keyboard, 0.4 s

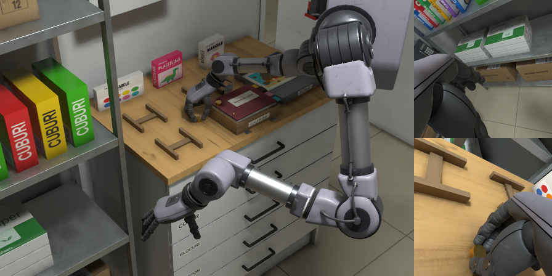R -34 1222 1784, 0 100 0, -99 0 -17, 15, tips 15 30 124, 22 60 126, 5 60 125, -12 41 60, -27 38 54. L -85 1060 1061, 0 100 0, 98 0 -22, 96, tips 15 12 123, 26 -105 124, 5 -106 125, -16 -106 122, -40 -102 103. Base. Camera 1239, 0 59 81, 100 0 0

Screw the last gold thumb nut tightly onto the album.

R> d8 r69 s3 q7 x15 thumb 0 1 0 ring 0 1 -2 little 0 1 -1
